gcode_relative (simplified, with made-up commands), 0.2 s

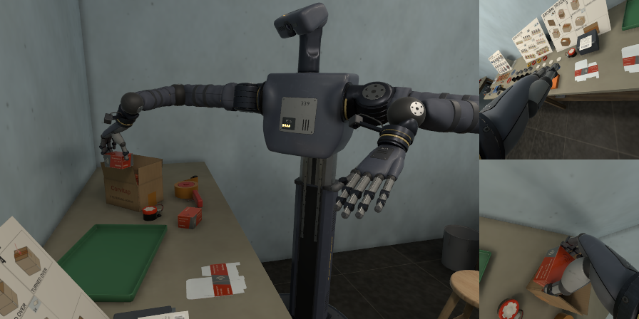R 410 -576 1044, -16 -4 -99, 22 -97 0, 78, tips 16 1 125, 21 94 126, 4 94 125, -13 94 121, -28 91 108. L 441 302 1061, 5 -2 -100, -98 21 -5, 29, tips 56 -104 74, 27 -144 97, 5 -153 102, -17 -145 97, -40 -124 84. Base. Camera 1092 430 1320, -80 -54 -25, -56 83 1

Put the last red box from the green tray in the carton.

T1 G91 G1 X-45.9 Y-38.8 Z0.2 A0.0 B0.2 C-3.5 S63.1
T1 M100 (thumb) -1.8 0.1 0.1
T2 G91 G1 X0.0 Y0.0 Z0.0 A0.0 B0.0 C0.0 S29.9
